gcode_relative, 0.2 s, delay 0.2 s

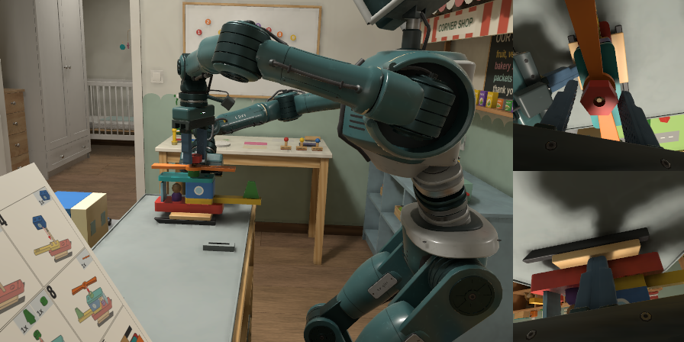R 504 -54 46, -5 65 -75, -100 -9 -2, 0. L 499 -8 164, 0 -2 -100, 33 94 -2, 48. Base. Camera 229 1005 391, 11 -96 -24, -99 -13 3

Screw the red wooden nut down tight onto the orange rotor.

T1 G91 G1 X0.0 Y0.0 Z0.0 A0.0 B0.0 C0.0 S0.5
T2 G91 G1 X0.3 Y-0.5 Z0.8 A-0.1 B-0.2 C25.0 S47.8
